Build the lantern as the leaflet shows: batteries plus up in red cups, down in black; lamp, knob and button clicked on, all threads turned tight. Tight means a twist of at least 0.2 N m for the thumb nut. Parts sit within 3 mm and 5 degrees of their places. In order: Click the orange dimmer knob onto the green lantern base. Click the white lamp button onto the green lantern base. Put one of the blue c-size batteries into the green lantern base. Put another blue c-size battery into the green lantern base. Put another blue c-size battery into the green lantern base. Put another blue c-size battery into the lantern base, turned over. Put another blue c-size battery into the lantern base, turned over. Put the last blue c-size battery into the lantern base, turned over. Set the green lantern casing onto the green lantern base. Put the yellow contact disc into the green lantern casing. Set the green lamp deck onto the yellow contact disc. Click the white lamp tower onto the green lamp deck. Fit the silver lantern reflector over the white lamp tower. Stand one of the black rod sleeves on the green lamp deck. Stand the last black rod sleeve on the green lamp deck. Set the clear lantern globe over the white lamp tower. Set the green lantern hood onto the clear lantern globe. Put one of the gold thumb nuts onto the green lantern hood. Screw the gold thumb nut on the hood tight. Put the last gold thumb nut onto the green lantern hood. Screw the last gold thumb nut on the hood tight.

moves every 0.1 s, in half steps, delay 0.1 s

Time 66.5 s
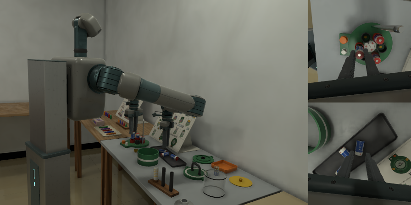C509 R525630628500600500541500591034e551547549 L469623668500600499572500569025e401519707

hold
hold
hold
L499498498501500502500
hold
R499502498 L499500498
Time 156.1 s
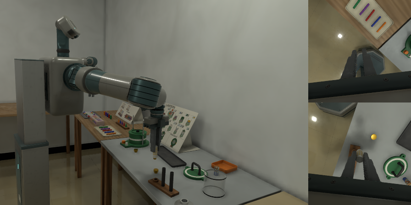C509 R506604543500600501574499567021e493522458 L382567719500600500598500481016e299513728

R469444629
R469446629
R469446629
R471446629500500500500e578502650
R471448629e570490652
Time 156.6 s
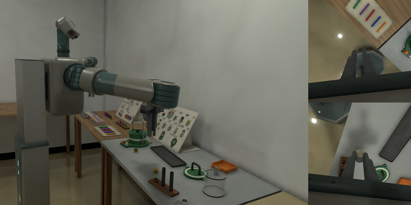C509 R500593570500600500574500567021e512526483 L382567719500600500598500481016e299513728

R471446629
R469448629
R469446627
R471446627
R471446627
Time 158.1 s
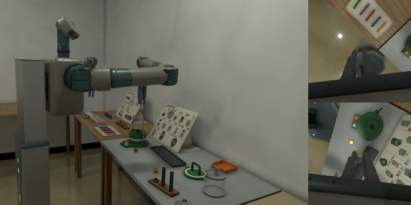C509 R482564651499600499574501568021e519511573 L382567719500600500598500481016e299513728

R474564615
R479586599
R484608573
R492624546
R495630522
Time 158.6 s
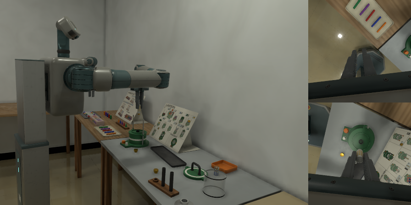C509 R477579673500600499574501567021e509518593 L382567719500600500598500481016e299513728

R500626506
R500606498
R500584496
R500556496
hold
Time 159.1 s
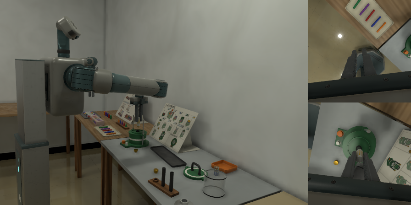C509 R477602675500600500574500568021e507532595 L382567719500600500598500481016e299513728

R500510498
hold
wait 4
R500498494
hold
hold
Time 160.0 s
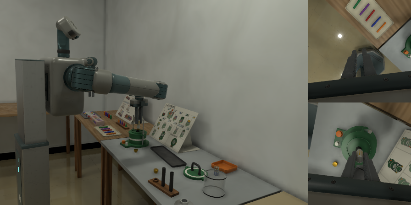C509 R477605675500600500574500568021e507534594 L382567719500600500598500481016e299513728

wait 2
R498500498
R496504498
R494506498
R494510496
R496510496
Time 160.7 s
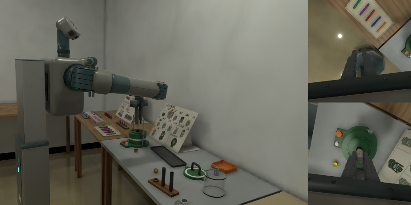C509 R477606674500600500574500568021e507535594 L382567719500600500598500481016e299513728

R498512496
R500512498
R500512498
R500508498
hold
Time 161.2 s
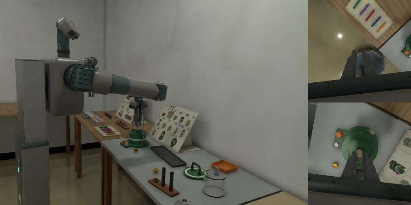C509 R477609674500600500574500568021e507536594 L382567719500600500598500481016e299513728

R500498498
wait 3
R498498496
hold
hold
R500502498
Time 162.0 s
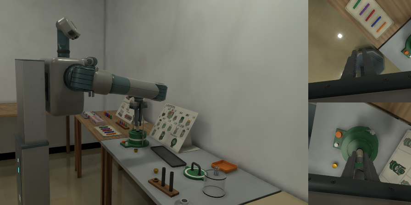C509 R477609674500600500574500568021e507536594 L382567719500600500598500481016e299513728

R500506498
R500510498
R500514498
hold
hold
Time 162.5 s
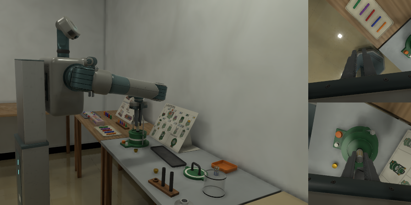C509 R477609674500600500574500568021e507537594 L382567719500600500598500481016e299513728

R500516498
R498516496
hold
hold
R498506496
R498500496
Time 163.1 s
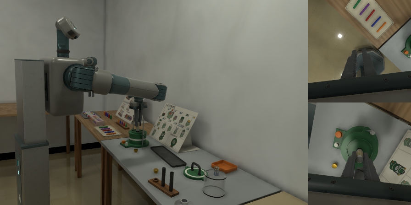C509 R477609674500600500574500568021e507537595 L382567719500600500598500481016e299513728

R498498496
hold
hold
R498500496
R498502498500500500513
R498504498
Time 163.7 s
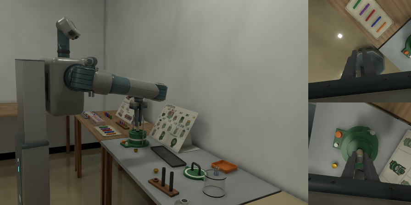C509 R477609674500600500574500568021e507537594 L382567719500600500598500481016e299513728

hold
R500500498
R500494496
R500474496
R500452496500500500516
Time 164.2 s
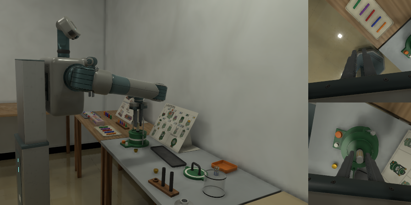C509 R476610674500600500574500568034e507537594 L382567719500600500598500481016e299513728

R502432492
R505424482
R512420457
R522420429
R529426403
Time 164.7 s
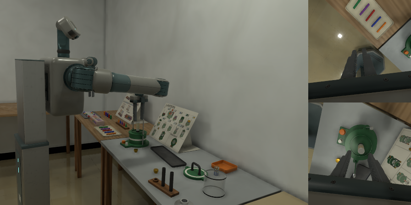C509 R478596671500600500574500568050e509530593 L382567719500600500598500481016e299513728

R534434388
R536460376
R539484370
R541506366
R541518364
